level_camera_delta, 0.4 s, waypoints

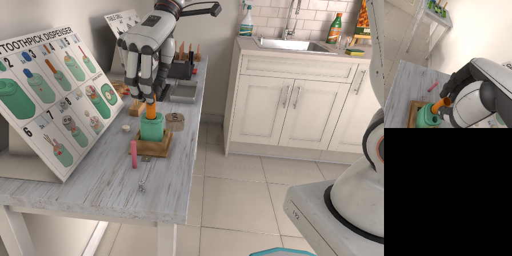R -87 237 595, -4 100 -7, -49 -8 -87, 16, tips 22 47 176, 33 84 178, 9 85 178, -14 59 82, -31 59 74. Camera 1208, 3 48 88, 100 -6 0

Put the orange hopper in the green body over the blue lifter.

R500527500500500500485t500506499i499497499m500498499r500500500l501500500
